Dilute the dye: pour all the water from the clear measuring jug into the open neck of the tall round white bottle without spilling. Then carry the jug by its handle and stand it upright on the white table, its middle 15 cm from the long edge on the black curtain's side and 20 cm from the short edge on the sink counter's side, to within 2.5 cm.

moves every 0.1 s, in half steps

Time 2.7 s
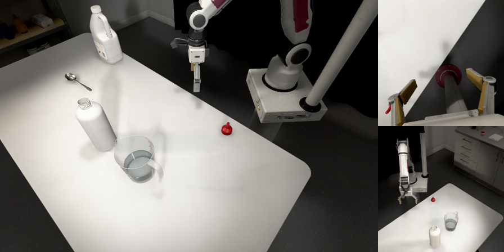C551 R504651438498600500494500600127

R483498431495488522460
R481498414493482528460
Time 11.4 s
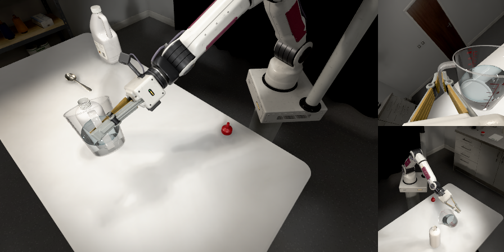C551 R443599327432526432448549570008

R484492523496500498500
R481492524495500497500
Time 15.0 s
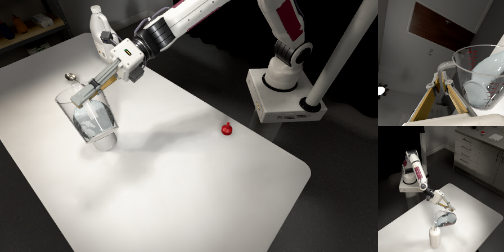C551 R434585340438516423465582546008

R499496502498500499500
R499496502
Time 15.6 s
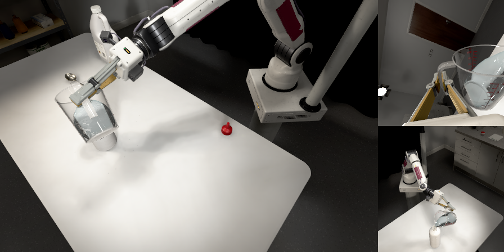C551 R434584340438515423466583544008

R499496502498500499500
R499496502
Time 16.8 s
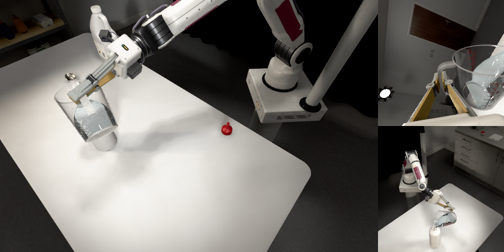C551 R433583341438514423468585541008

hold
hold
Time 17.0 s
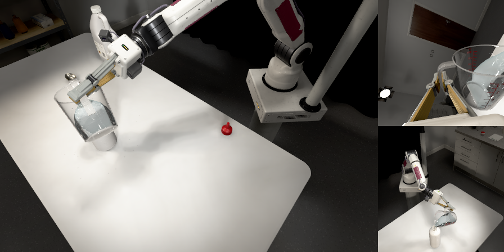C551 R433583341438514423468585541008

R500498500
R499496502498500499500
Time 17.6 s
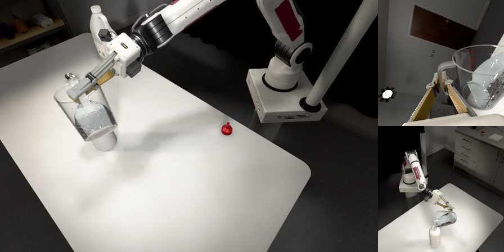C551 R433582342438513422469587539008

R496494504496500498500
R496492504495500497500
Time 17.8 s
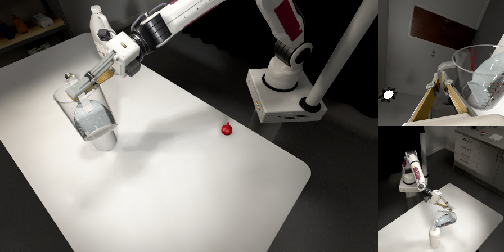C551 R432581343439513422470588538008

R498492504495502497500
R497492505
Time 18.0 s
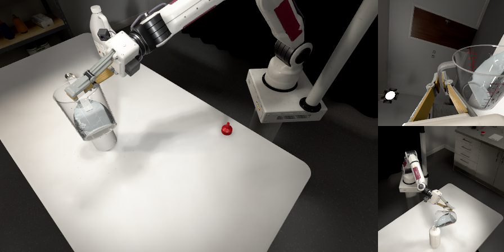C551 R432581343439512422471588537008

R497494505496500498500
R497496505496500498500
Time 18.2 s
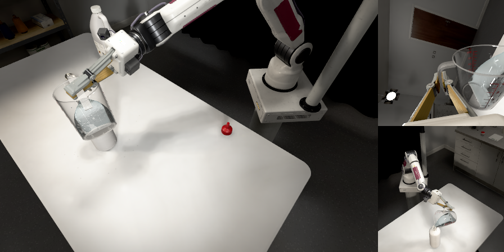C551 R432580343438511422472589535008

R498496504497500496500
R498494504496500498500
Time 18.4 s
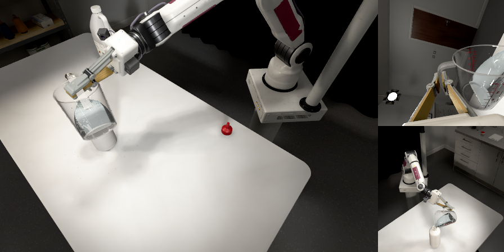C551 R431580344438511422473590535008

R498494504496500498500
R496496503496500498500
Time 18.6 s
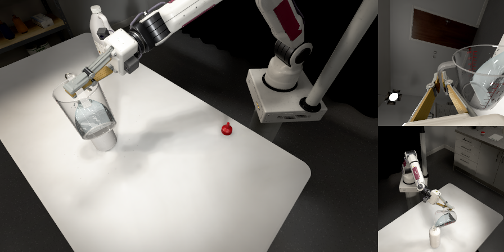C551 R431580344439511422473590533008

R498496504
R498496504498500499500
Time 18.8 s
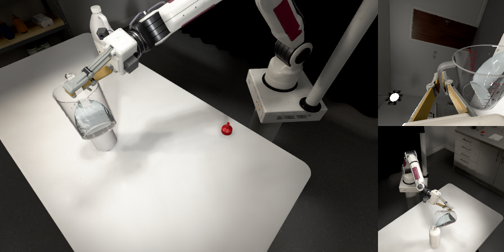C551 R431579344439511422474591533008

R498494504496500498500
hold
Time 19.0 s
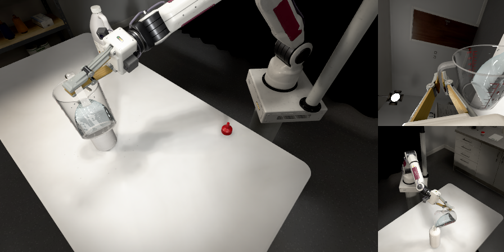C551 R431579344439510422474591532008

R498496504496500498500
R498496504
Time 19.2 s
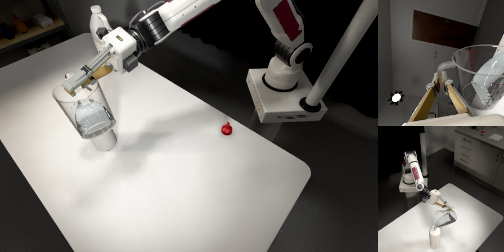C551 R431579345439510422475592531008

R498496504496500498500
R499496502
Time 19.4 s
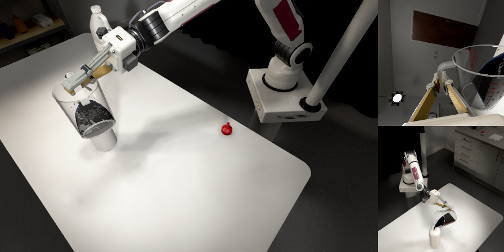C551 R430579345439509421475592530008

R498496504496500498500
R498496504
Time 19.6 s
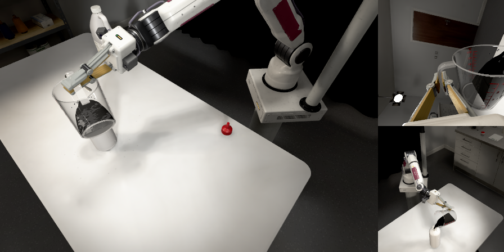C551 R430578345439509421476593529008

R496496503497500496500
R496496503
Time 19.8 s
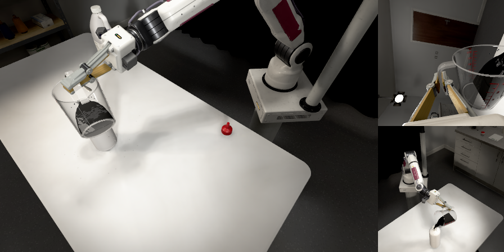C551 R430578346439509421477593528008

R498496504496500498500
R498496504
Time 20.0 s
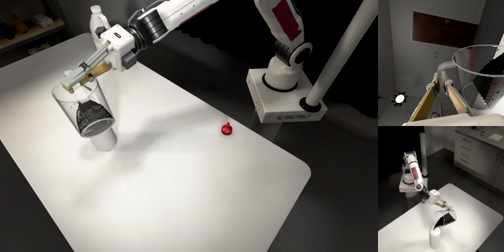C551 R430578346439509421477593528008

R498498504496500498500
R497498505
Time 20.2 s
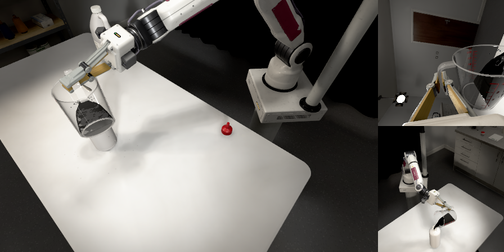C551 R430577346439508421478594526008

R497496505497500496500
hold
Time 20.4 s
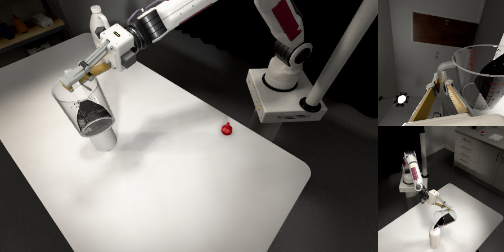C551 R429577347439508421479594526008

R496496503496500498500
R496498503496500498500
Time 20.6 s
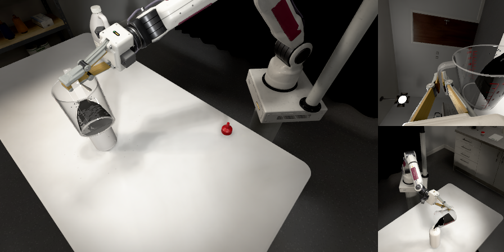C551 R429577347439508421479595525008

R497496505496500498500
R498496504496500498500
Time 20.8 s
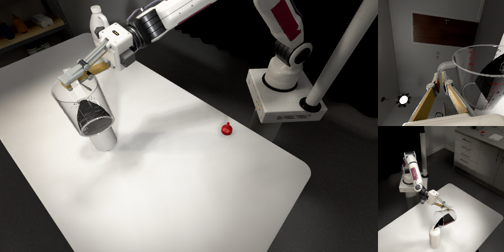C551 R429577347439507421480595524007

R498496504
R498496504496500498500
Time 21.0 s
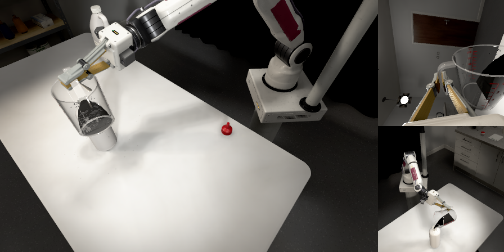C551 R429576348439507421481595523007

R498496504
R498496504496500498500
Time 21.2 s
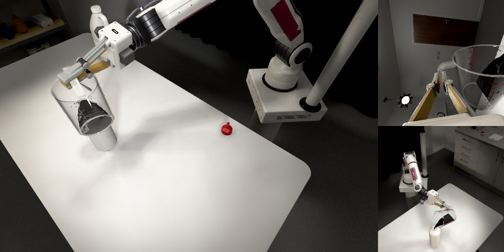C551 R428576348439506421481596522007

R496498503
R497498505497500496500
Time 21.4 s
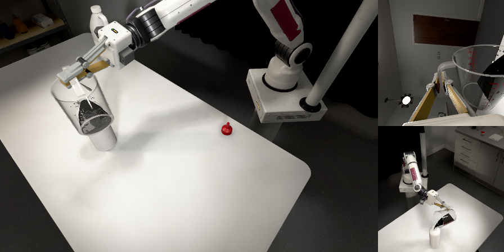C551 R428576348440506421482596521007

R498498504497500496500
R498496504496500498500
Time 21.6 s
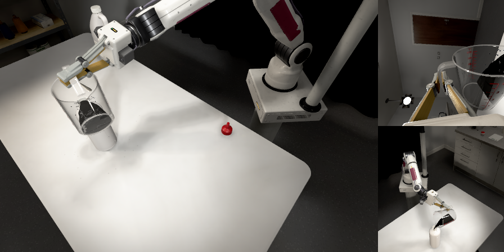C551 R428576349440506421483596520007

R496496503496500498500
R496496504496500498500
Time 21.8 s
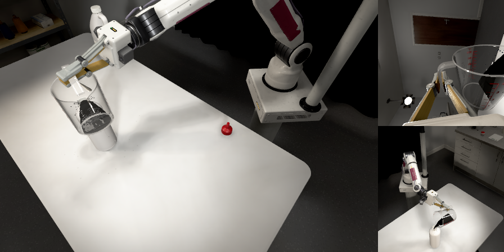C551 R428575349440505420483597519007

R497496505496500498500
R497498505496500498500
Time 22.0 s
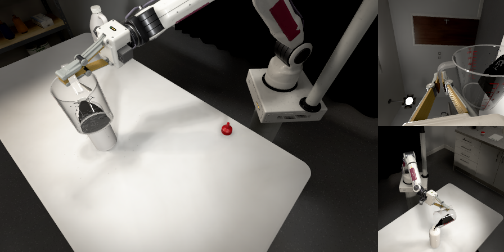C551 R427575350440505420484597518007

R497498505496500498500
R496498504497500496500
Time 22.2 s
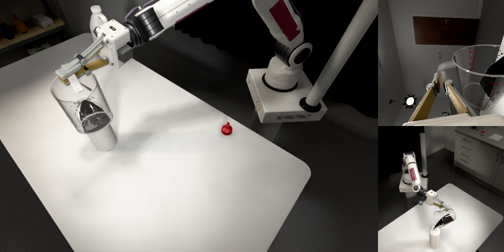C551 R427575350440504420484597517007

R496496504497500496500
R496496504496500498500
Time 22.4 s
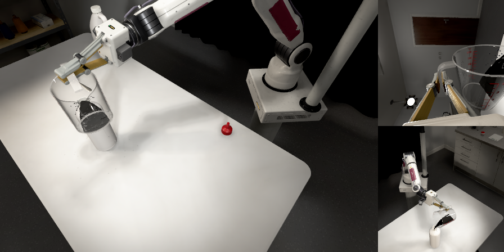C551 R427575350440505420486598516007

R497498505496500498500
R497498505495500497500
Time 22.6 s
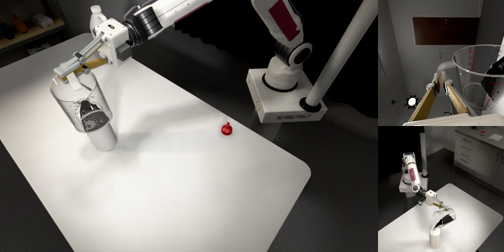C551 R426574351440504420486598515007

R497498505
R496498504495500497500
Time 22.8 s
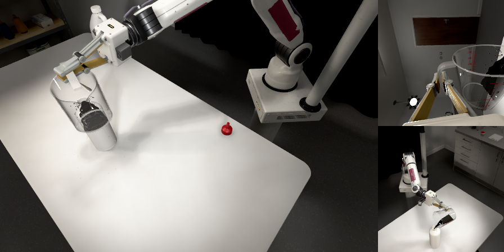C551 R426574351440503420487598513007

R496496504
R496496507496500496500
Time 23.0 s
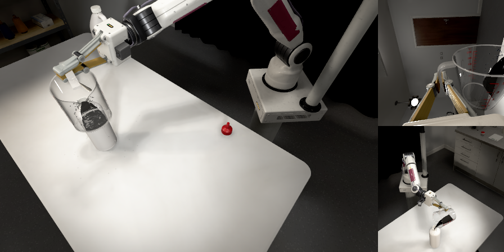C551 R426574352440502420488599512007

R497496505
R498496504496500498500
